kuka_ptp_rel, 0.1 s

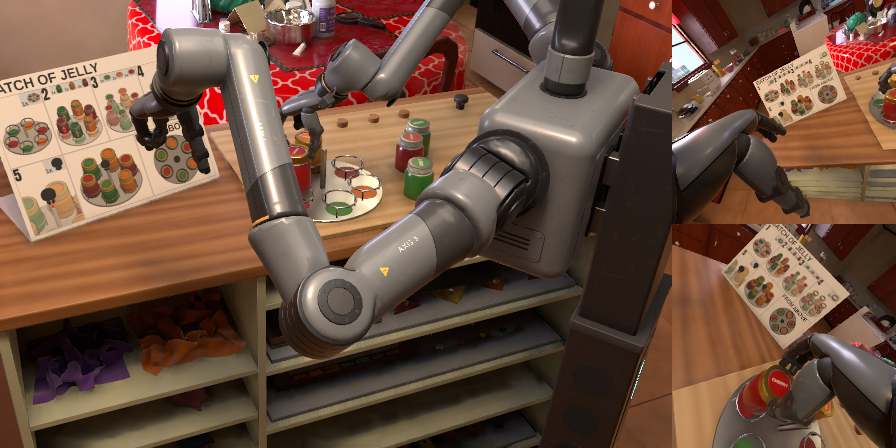R joints 118 57 -120 127 57 -53 106, 545 -44 148, 1 -1 -100, 100 3 1, 50, tips 17 15 123, 27 83 124, 6 80 125, -14 43 56. L joints 16 76 20 121 88 -90 29, 501 340 318, -3 -18 -98, -98 17 0, 95, tips 16 9 123, 29 -102 125, 6 -102 124, -13 -40 67. Torso joints 654. Base. Camera -217 1118 870, 42 -73 -54, -85 -52 4

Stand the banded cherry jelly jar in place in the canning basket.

R: PTP_REL {A1 -0.84, A2 -0.31, A3 -0.21, A4 -0.16, A5 -1.17, A6 0.05, A7 0.67}
R: GRIP(35.1)
L: PTP_REL {A1 0.04, A2 0.01, A3 -0.05, A4 -0.06, A5 0.00, A6 0.01, A7 -0.03}
L: GRIP(94.3)
